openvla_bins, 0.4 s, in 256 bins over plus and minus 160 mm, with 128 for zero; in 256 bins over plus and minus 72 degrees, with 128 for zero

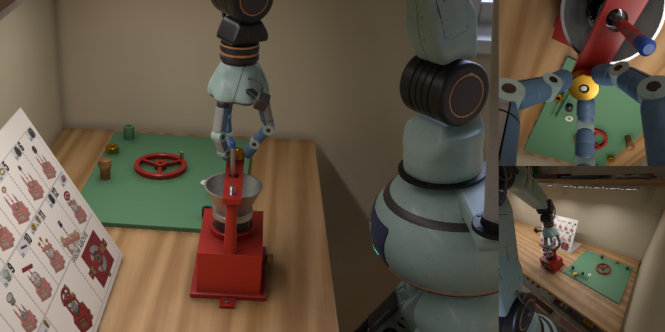R -20 -27 1182, -3 90 44, -99 -8 10, 22, tips 0 -18 146, 20 7 146, -13 12 145. Base. Camera 692, 4 -90 -44

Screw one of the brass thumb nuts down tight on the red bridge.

129 128 128 128 137 133 36 128 128 128 127 129 128 127 126 128 128 128 128
